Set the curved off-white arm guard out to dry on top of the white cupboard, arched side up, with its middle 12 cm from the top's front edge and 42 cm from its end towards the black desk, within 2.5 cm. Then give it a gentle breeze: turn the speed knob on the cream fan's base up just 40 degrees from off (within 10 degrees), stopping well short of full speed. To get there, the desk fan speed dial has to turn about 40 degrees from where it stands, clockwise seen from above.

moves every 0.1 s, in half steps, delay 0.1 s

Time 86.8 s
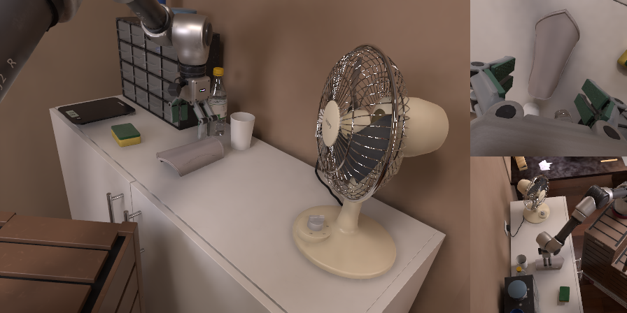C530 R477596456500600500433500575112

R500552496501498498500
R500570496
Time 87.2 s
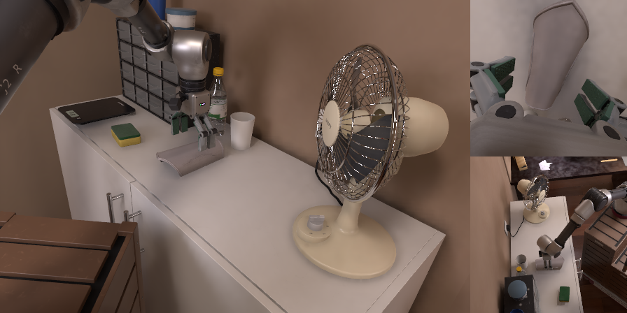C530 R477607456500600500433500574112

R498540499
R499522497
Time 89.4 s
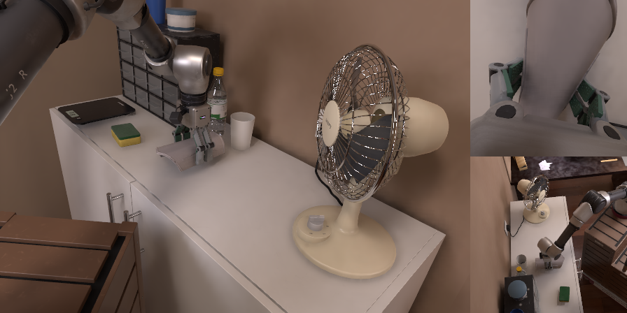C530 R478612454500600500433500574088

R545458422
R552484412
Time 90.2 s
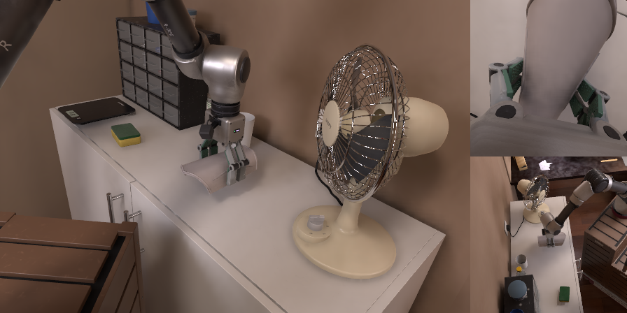C530 R499605419500600500433500574088

R508496484
R502496494
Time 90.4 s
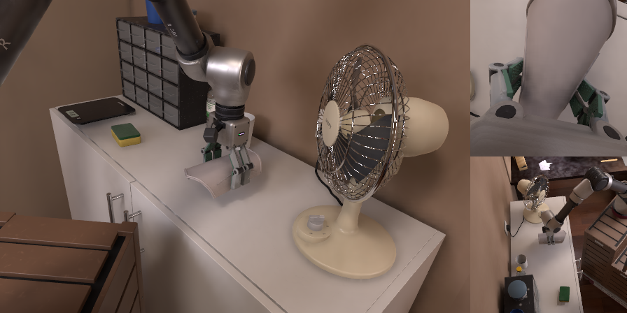C530 R501605417500600500433500574088

hold
hold
hold
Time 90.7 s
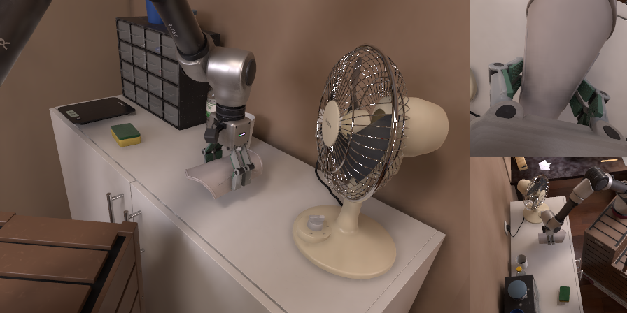C530 R501605416500600500433500574088

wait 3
R497512501
R497530501
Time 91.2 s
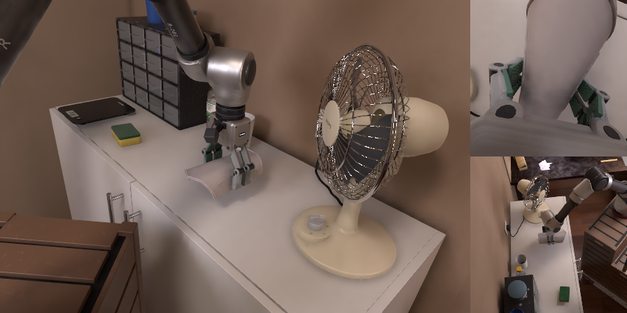C530 R501606417500600500433500574088

R498544499
R499546497
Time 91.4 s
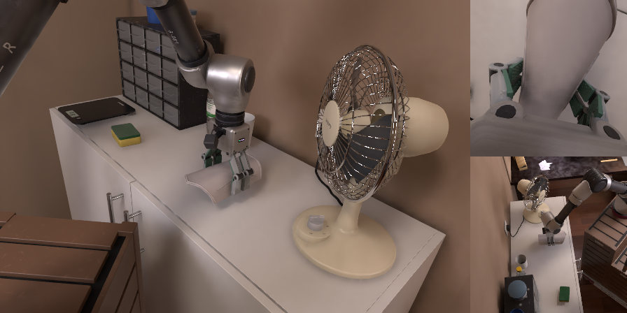C530 R501610417500600499433500574088

R499536497
R498520499501500498523
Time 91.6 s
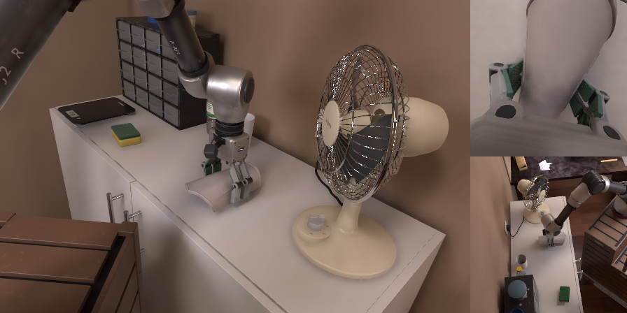C530 R501616417500600499433500574088

R497508498
hold
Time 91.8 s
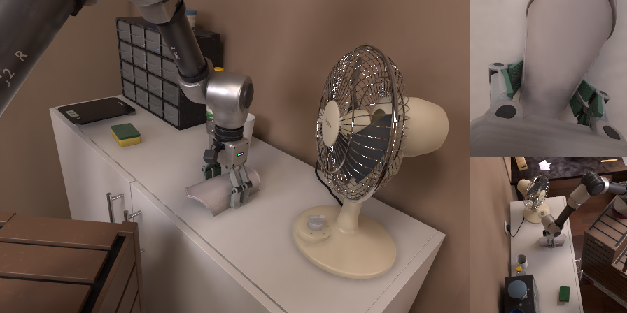C530 R501618417500600499433501574088

hold
hold
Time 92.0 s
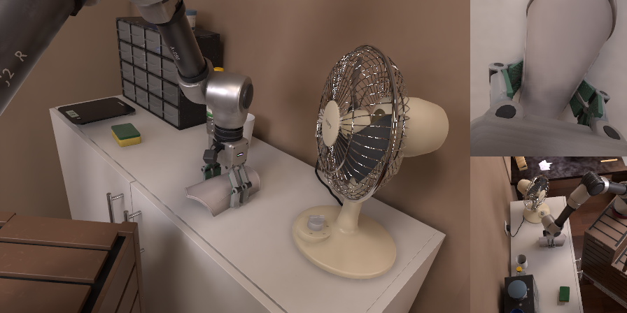C530 R501618417500600500433500574092

hold
hold
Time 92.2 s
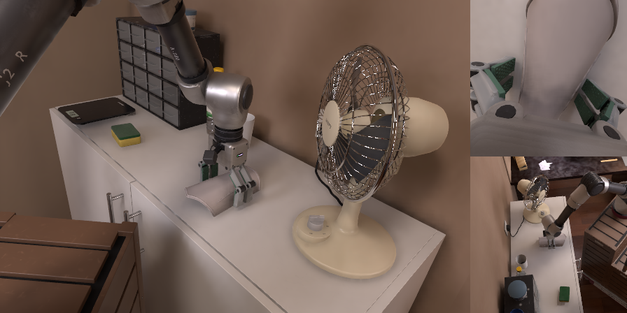C530 R501618417500600500433501574112

hold
R498476499
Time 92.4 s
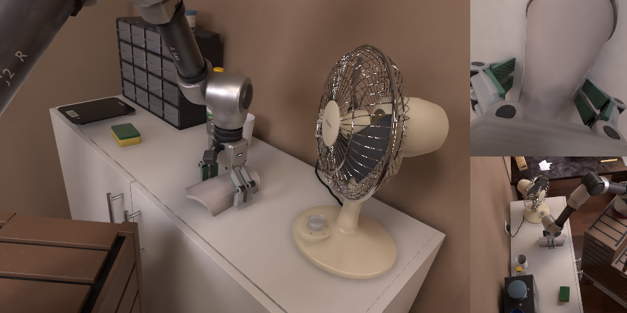C530 R501618417501600500433501574112

R499452497
R502428494502504497500
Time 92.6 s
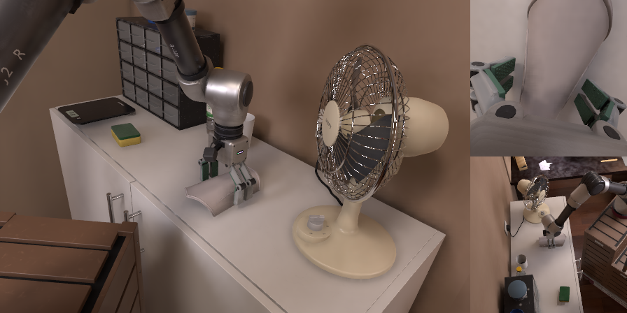C530 R501615417501600500433501574112

R507418490503510495500
R515440481505518489500
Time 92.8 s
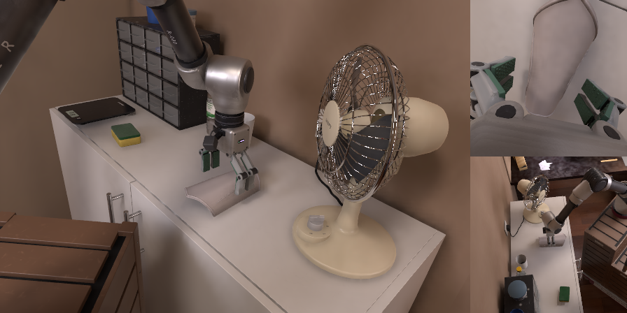C530 R501607416502600501435501576112

R522472474506524483500
R525488473509528479500
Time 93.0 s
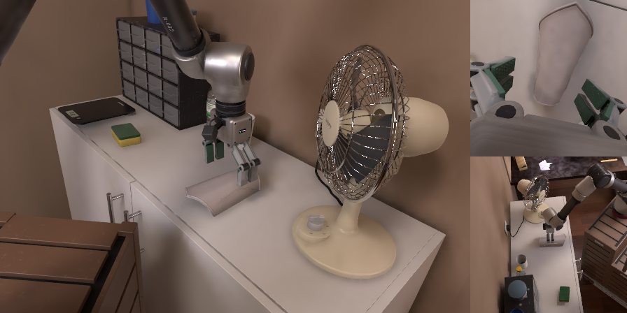C530 R503602414507600503441502581112

R525490473510528478500
R525488473510528478500
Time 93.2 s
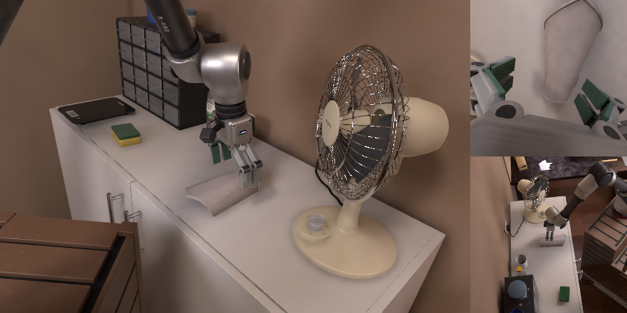C530 R506601411515599505450503587112

R526490471510528478500
R529490469511526476500
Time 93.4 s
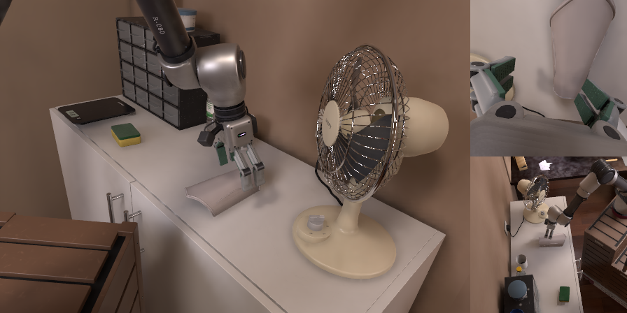C530 R509600408523597506460504592112

R531490467510522473500
R532488466511520469500
